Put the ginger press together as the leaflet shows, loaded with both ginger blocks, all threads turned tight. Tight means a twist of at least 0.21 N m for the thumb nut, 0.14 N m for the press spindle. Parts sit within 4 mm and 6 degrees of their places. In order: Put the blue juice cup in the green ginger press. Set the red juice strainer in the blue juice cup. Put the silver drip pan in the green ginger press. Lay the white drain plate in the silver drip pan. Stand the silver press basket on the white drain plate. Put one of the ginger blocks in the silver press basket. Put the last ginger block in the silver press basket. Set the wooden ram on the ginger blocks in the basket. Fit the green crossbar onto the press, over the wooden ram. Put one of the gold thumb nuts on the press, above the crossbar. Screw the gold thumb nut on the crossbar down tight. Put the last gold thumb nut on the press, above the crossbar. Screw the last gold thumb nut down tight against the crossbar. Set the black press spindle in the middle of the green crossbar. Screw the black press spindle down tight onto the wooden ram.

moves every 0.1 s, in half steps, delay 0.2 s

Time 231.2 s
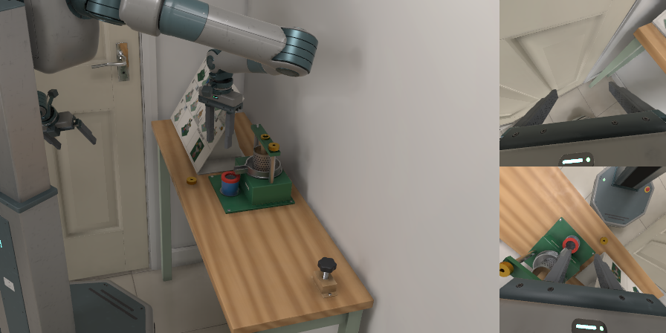C531 R485730646500600500409500540056e531630585 L358775717529581550596473488128e266689651

R441552519500386500500e489524582
R443558520502386501500e484528583
R447564518502386501500e481524586
R452572514502386501500e477524588
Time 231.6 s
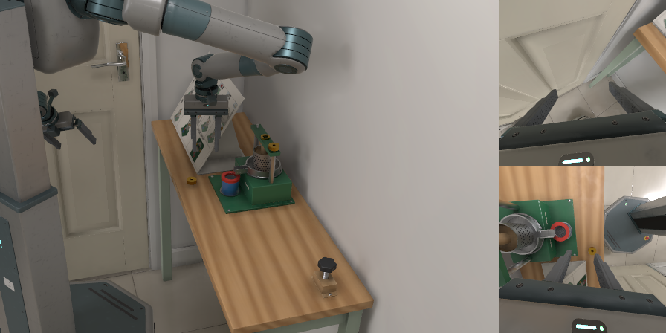C531 R475738650500600500404500473056e529634600 L358775717529581550596473488128e266689651

R461578513500390500500e474536573
R472580507501408498500e474548545
R485572504500434500500e477546525
R494550498502462501500e485528514
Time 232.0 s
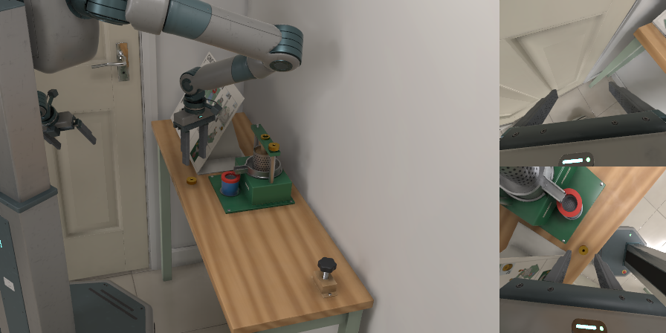C531 R467751653500600500442499418056e525640613 L358775717529581550596473488128e266689651

R498526499e492512507
Re498504503
R498500499501498498500
R498498499
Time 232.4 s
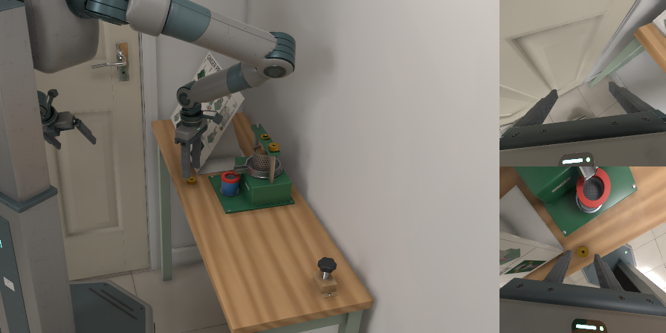C531 R466760653499600500463500407056e523643615 L358775717529581550596473488128e266689651

hold
hold
hold
hold
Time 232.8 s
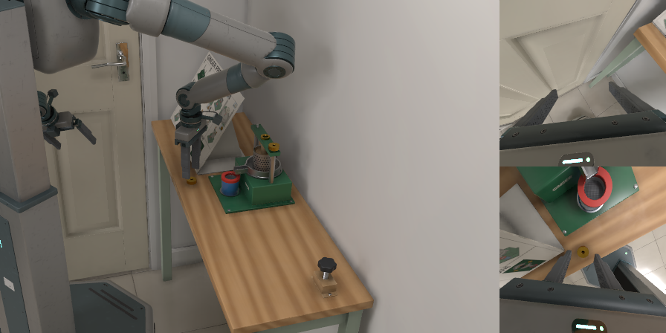C531 R466760653500600500463500407056e523643615 L358775717529581550596473488128e266690651

hold
R501500498
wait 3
R501518498500502500500
R502536497
R502546497
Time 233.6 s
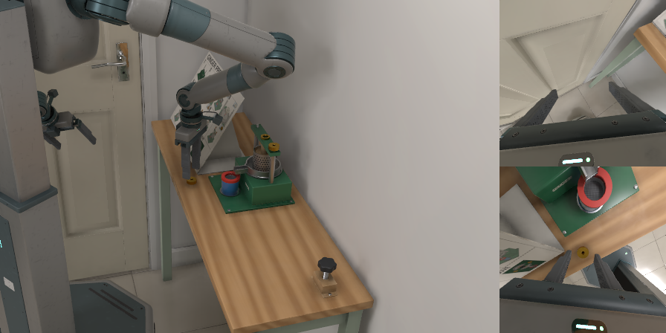C531 R466761653500600500463500407056e523644615 L358775717529581550596473488128e266690651

R500542497
R501526498
R498512499
hold
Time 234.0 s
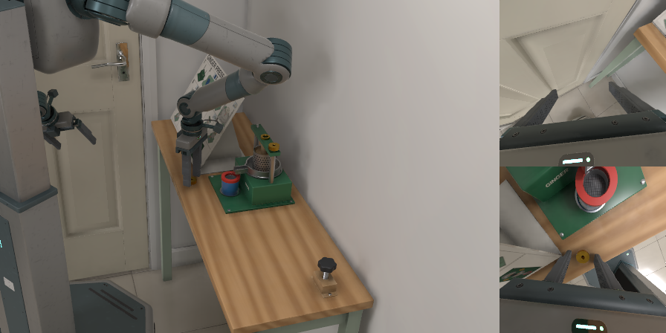C531 R467768653500600500462500407056e521648615 L358775717529581550596473488128e266690651

hold
hold
R500498500500500500470
hold
hold
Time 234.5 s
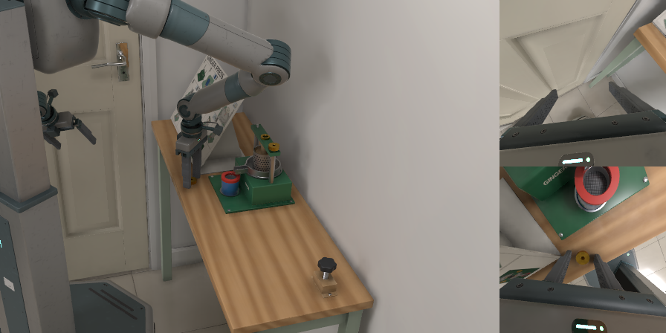C531 R467769653500600500462500407056e521649615 L358775717529581550596473488128e266690651

hold
R498494499
R500478497500496500495
R503454500500490500500
R516428502500474500500e525454479
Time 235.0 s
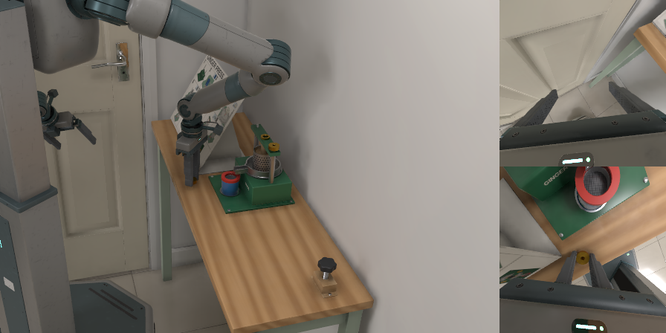C531 R467768653500600500463500407031e521648615 L358775717529581550596473488128e266690651

R534410505500458500500e532434477
R548404506500446500500e535420473
R556408509500442500500e533420469
R557416510500440500500e527422473
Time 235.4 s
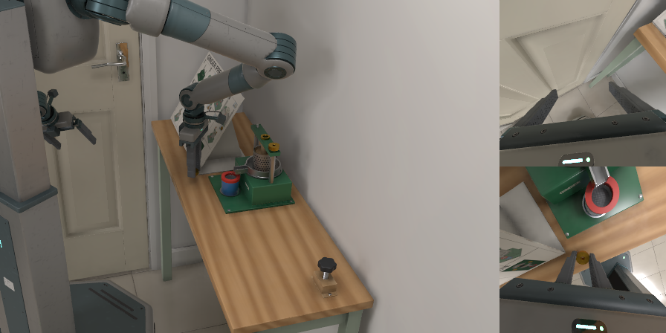C531 R470756654500600500479500402031e526638611 L358775717529581550596473488128e266690651

R557420510500438500500e522434467
R559424511500438500500e520438463
R560426510500438500500e517438463
R560430510500438500500e514440468
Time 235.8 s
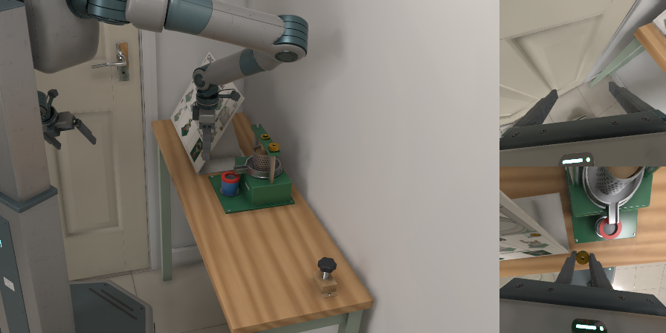C531 R481742655500600500515500401031e531625605 L358775717529581550596473488128e266689651

R562432511500438500500e512448464
R563432512498438499500e510454463
R565430513500438500500e508450466
R568430513501438498500e506444472
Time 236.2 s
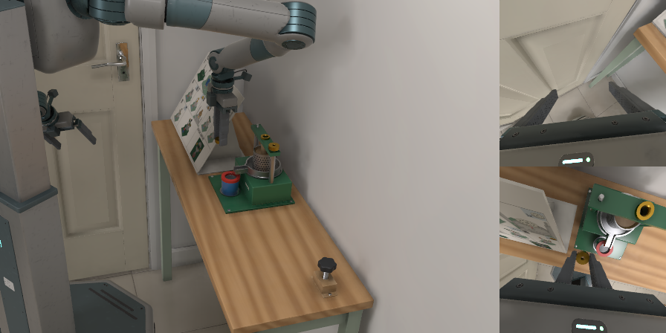C531 R491730657499600500550500414031e533616598 L358775717529581550596473488128e266689651

R573432512501440498500
R579434514501440498500
R581444515500442500500
R566476511500454500500
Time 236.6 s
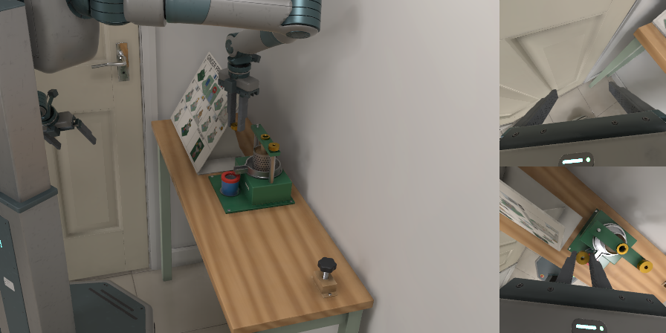C531 R504718660500600500578500437031e534606593 L358775717529581550596473488128e266689651

R546510509498466499500
R522524504
R509518502501490498500
hold
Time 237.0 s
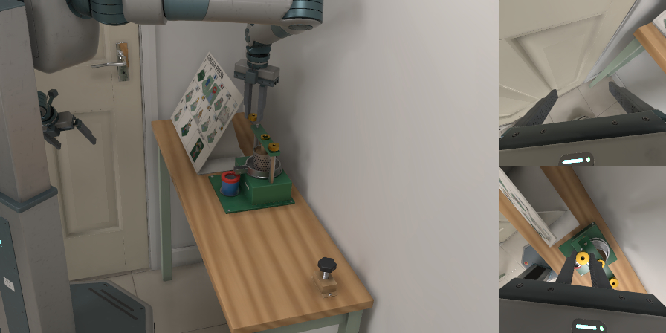C531 R515715662499600500592501460031e534604592 L358775717529581550596473488128e266689651

hold
R497498498500500500500
R498498499
hold
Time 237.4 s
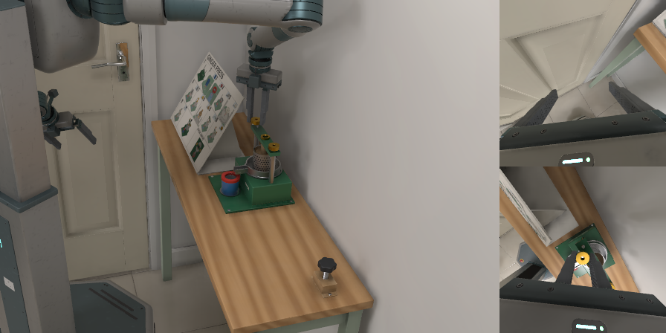C531 R516717662500600500593500463031e534605592 L358775717529581550596473488128e266689651

hold
hold
hold
hold
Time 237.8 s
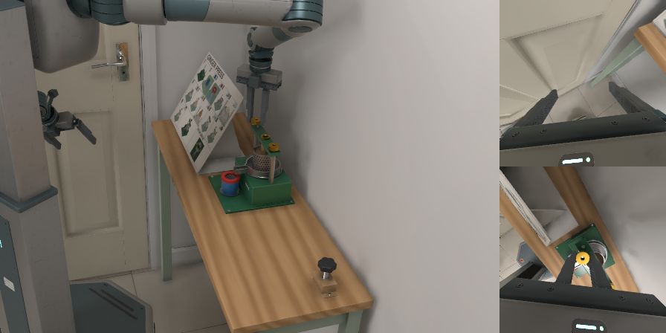C531 R516717662500600500593500462031e534605592 L358775717529581550596473488128e266689651

hold
R496496499
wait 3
R502498514
R507500528
R507504530
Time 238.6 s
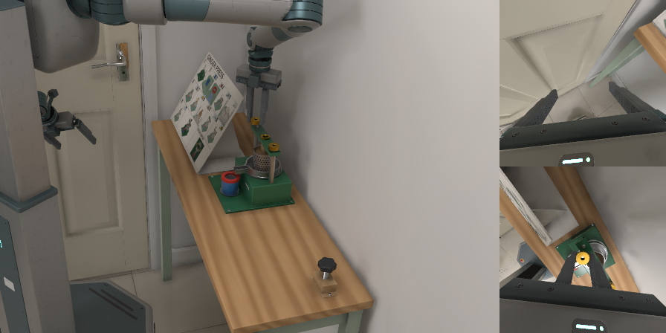C531 R516717662500600500593500462031e534605592 L358775717529581550596473488128e266689651

R505510524500500497500
R502512511
R499512502
R500512497
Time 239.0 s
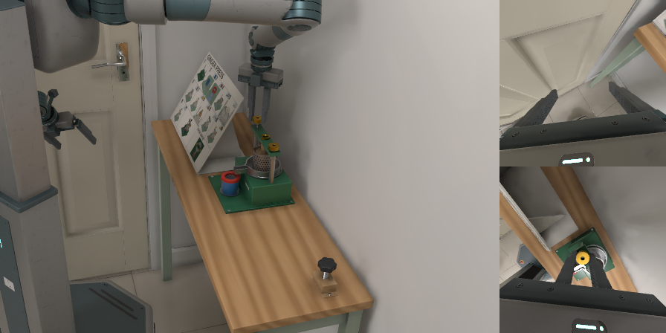C531 R517718667500600500593500462031e534606597 L358775717529581550596473488128e266689651

R498512499
R498508499
hold
hold
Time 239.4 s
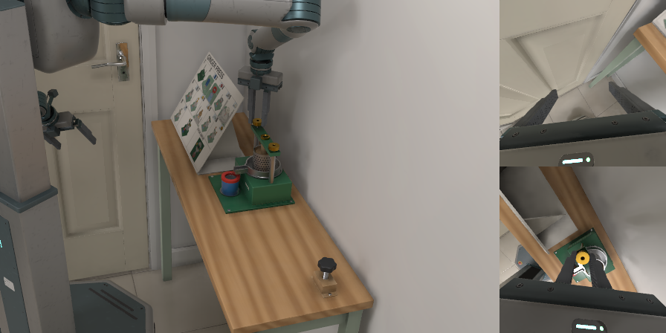C531 R517720667501600500593499462031e534607598 L358775717529581550596473488128e266689651

R496500499502548501500e499538482
R496500499502594501500
R496500499502632501500
R497500498502640501500
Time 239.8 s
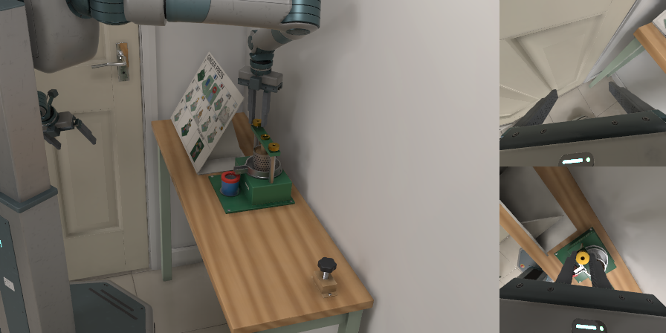C531 R517720667501600500576500435031e534611595 L358775717529581550596473488128e266689651

R496500499500644500500
R496500499500644500500
R496500499500644500500
R496500499502644501500e498518496
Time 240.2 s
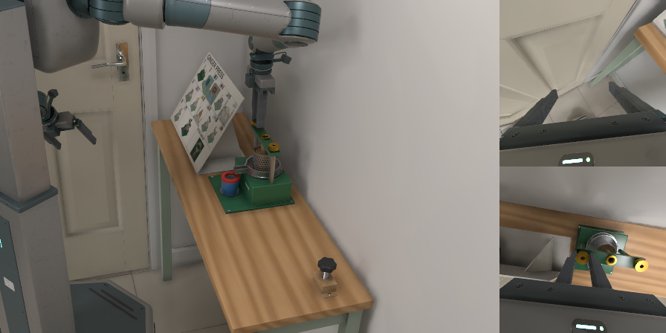C531 R517720667500600500500500400031e534615593 L358775717529581550596473488128e266689651

R496500499502642501500
R496500499502642501500
R494500498500642500500e498514496
R494500498500644500500
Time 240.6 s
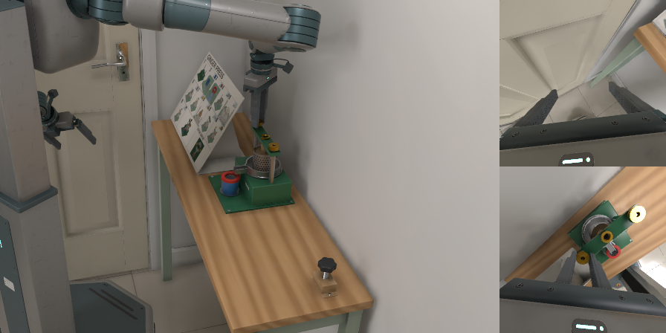C531 R517721667500600500432500426031e533618591 L358775717529581550596473488128e266689651

R494500498500644500500
R496500499500644500500e498514496
R494500501500644500500
R494500501500644500500
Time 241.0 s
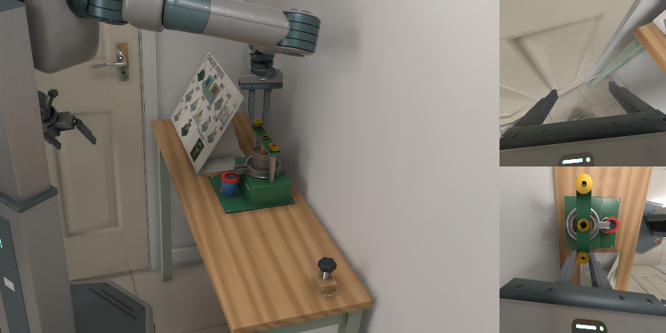C531 R517721667500600500401500514031e533620590 L358775717529581550596473488128e266689651

R494500501500642500500e498514496
R494500501502642501500
R494500501502642501500
R494500501502644501500e498512496
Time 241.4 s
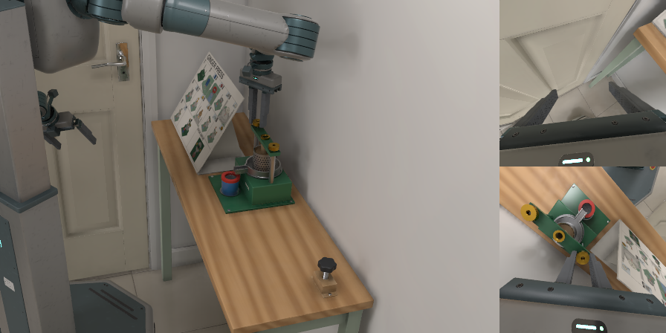C531 R517721667500600500437500577031e533623589 L358775717529581550596473488128e266689651

R494500501500644500500
R494500501500644500500
R494500501500642500500
R496500499503642500500e496516495
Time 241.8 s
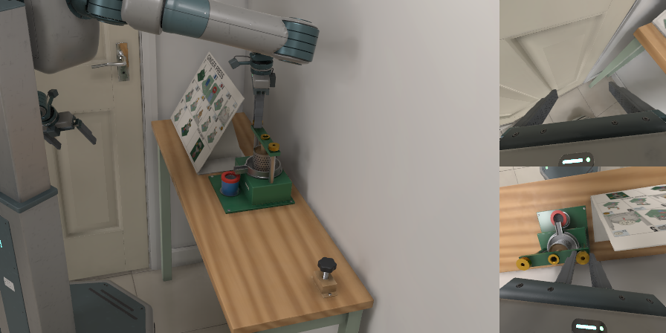C531 R517721667500600499517500599031e532625589 L358775717529581550596473488128e266689651

R497500500503640500500
R496500499503606500500
R496500499500560500500
hold
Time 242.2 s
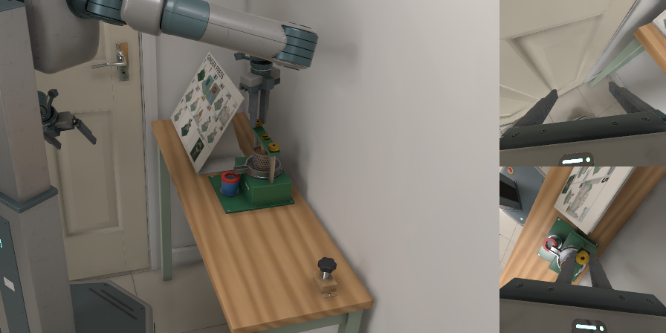C531 R517721667500600500583500556031e532627587 L358775717529581550596473488128e266690651

R496500499500504500500
hold
R496500499500496500510
R496500499500460500509
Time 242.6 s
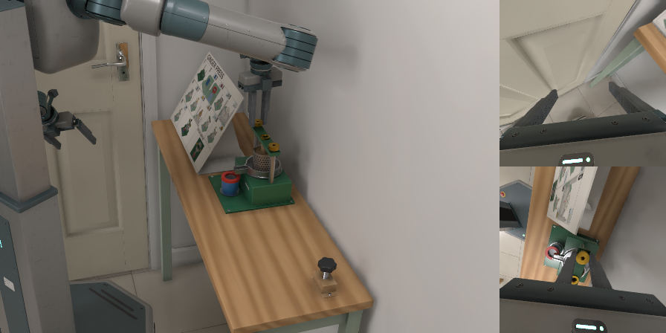C531 R517721667500600500588500548031e532628587 L358775717529581550596473488128e266689651

R496500499500414500500e502488507
R497498500500378500500
R497496500500362500500
R498496499500358500500e504484505
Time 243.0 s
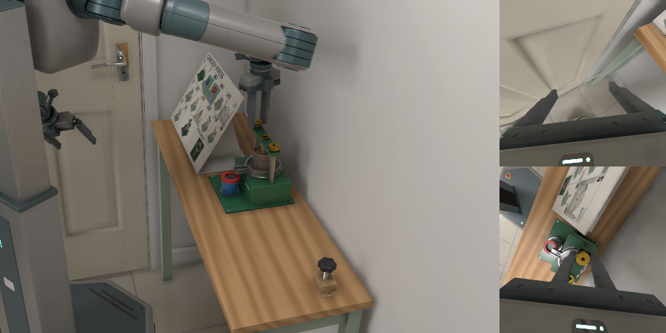C531 R517721667500600500554500584040e532626588 L358775717529581550596473488128e266689651

R498498499500358500500
R500498497500358500500
R497498498500358500500e503484510
R498498496500358500500
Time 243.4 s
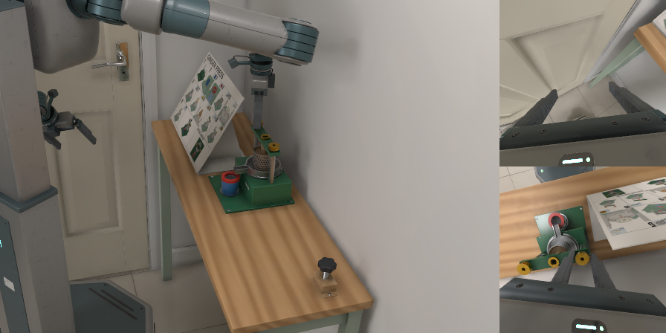C531 R517721667500600500482500598040e532624589 L358775717529581550596473488128e266689651

R498496499500358500500
R498498499500358500500
R498498499498358499500e503484510
R498498499498358499500
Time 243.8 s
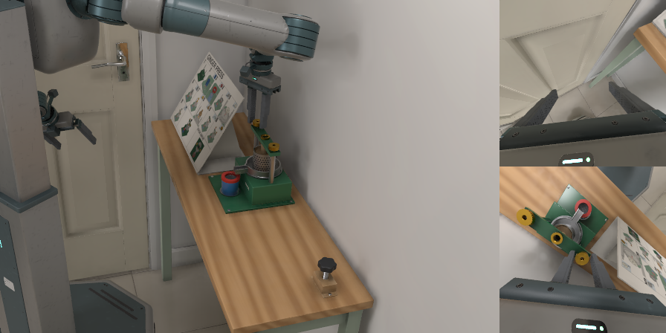C531 R517721667500600500414499551040e533622589 L358775717529581550596473488128e266689651

R498496499501358498500
R498496499500358500500e502484507
R498498499500358500500
R498498499500358500500
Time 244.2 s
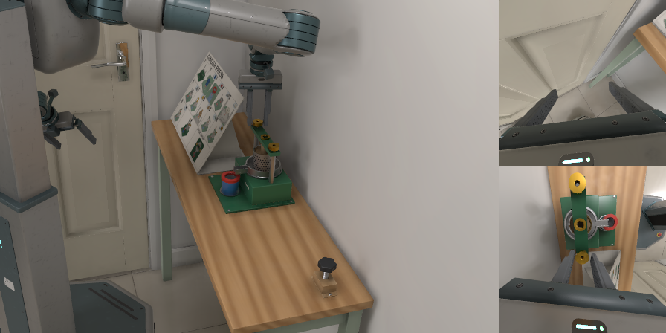C531 R517721667500600500409500458040e533619591 L358775717529581550596473488128e266689651

R498498499500358500500e501488508
R498498499500356500500
R499496502500356500500e502482511
R499496502500358500500
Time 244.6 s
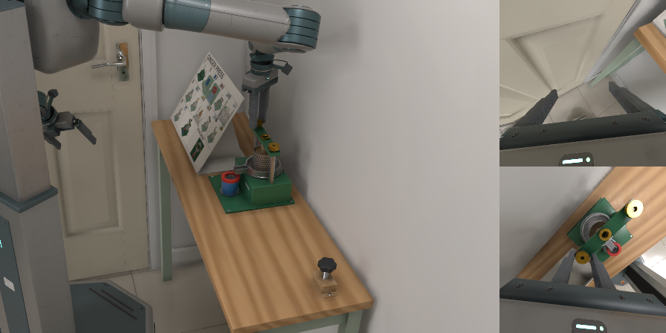C531 R517721667500600500462500408040e534617592 L358775717529581550596473488128e266689651

R497498500501358498500
R497498500501358498500e501486508
R498498499500358500500
R498496499500358500500
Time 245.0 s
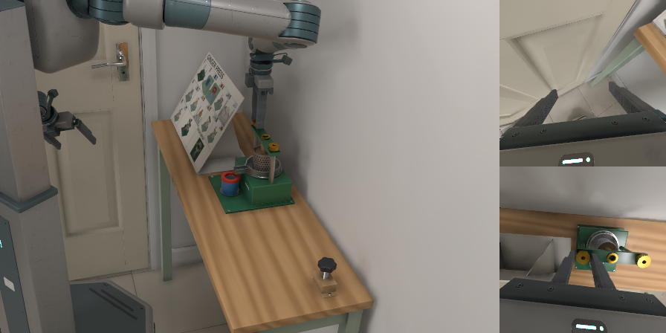C531 R517721667500600500554500416040e534615593 L358775717529581550596473488128e266689651

R498498499500388500500
R497498500500434500500
R498498499500474500500
hold
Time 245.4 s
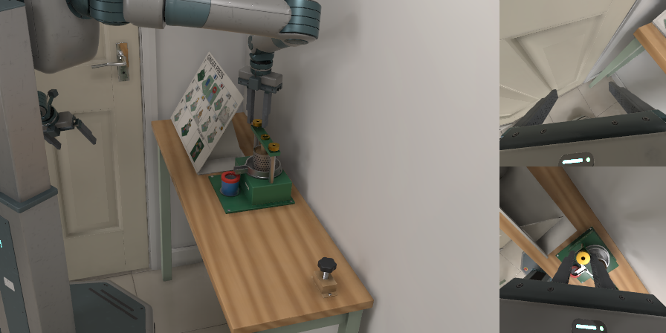C531 R517721667500600500592500460040e534613594 L358775717529581550596473488128e266689651

hold
R497498498500508500483
R497498498500548500500e499516492
R496498499500594500500
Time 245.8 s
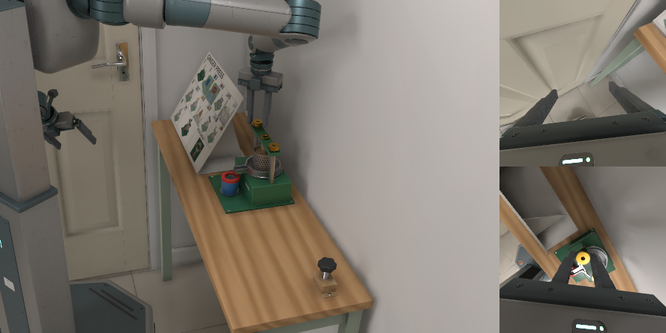C531 R517721667500600500592500460030e534613594 L358775717529581550596473488128e266689651

R496498499500628500500
R496498499500640500500
R496498499500644500490
R496498499500644500500
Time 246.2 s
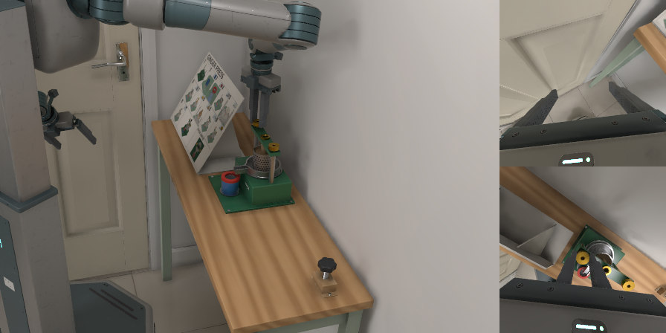C531 R517721667500600500552500414030e534617592 L358775717529581550596473488128e266689651

R496498499500644500500e499512494
R496498499500644500500
R496498499500644500500
R494498498500642500500
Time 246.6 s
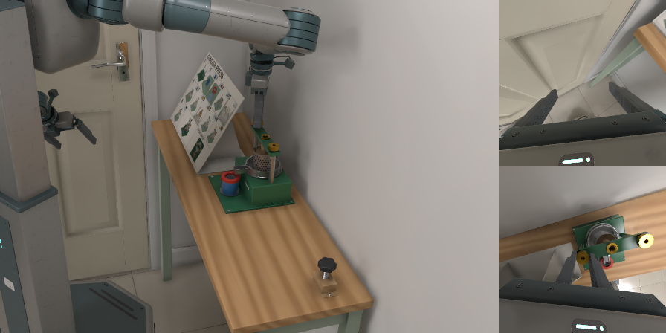C531 R517721667500600500469500405030e533619591 L358775717529581550596473488128e266690651

R494498498500642500500e498512496
R494498498500642500500
R494498498500644500500
R494498501500644500500e498514496
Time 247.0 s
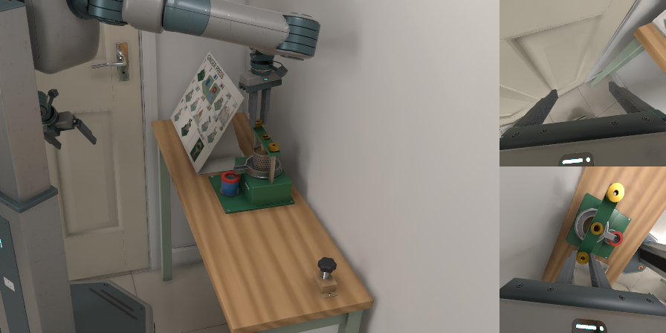C531 R517721667500600500404500471030e533622590 L358775717529581550596473488128e266689651

R494498501500642500500
R494498501500642500500
R494498501500642500500e497514498
R494498501500644500500
